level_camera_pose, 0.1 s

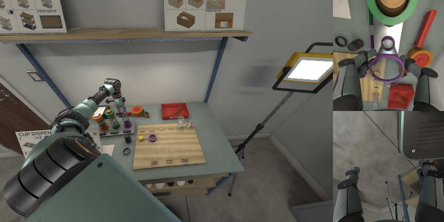R 241 1058 -225, 11 99 9, -79 4 61, 126, tips 0 -75 146, 12 74 147, -12 74 147. L -323 578 596, 0 100 0, -15 0 99, 51, tips 0 34 145, 12 -34 146, -12 -35 147. Base. Head 35 43. Camera 1599, 0 69 73, 100 0 0
R560764194511599509421504561126t500500500i500500500m500500500 L419645399500600500485500599051t500500500i500500500m500500500 B500500500 E500500

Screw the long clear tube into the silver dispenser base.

L419644399500600500452500588052t500501500m500501500 E499500
